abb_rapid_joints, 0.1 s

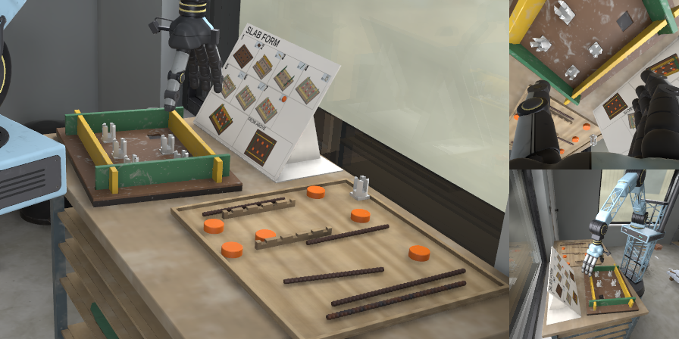R joints -20 45 -1 88 1 48 -1, 769 243 979, -1 0 -100, 94 34 -1, 152, tips 0 -92 176, 30 89 178, 0 89 178, -30 90 178. Torso joints 570. Camera -492 -1059 1556, 70 60 -39, 67 -74 6
MoveAbsJ [-19.6,44.7,-1.0,87.6,0.8,48.2,-1.5], vmax, fine, tool0;
g_MoveTo 152.3;
Set_thumb [0.0,-92.5,176.1];
Set_index [30.3,89.4,177.8];
Set_middle [0.0,89.1,178.3];
Set_ring [-30.3,90.3,178.0];
Set_torso [570.1];

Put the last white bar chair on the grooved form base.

MoveAbsJ [-18.8,43.7,-2.3,89.4,2.4,46.8,-2.3], vmax, fine, tool0;
g_MoveTo 144.6;
Set_thumb [0.0,-84.5,176.1];
Set_index [30.3,80.3,177.8];
Set_middle [0.0,81.1,178.3];
Set_ring [-30.3,81.3,178.0];
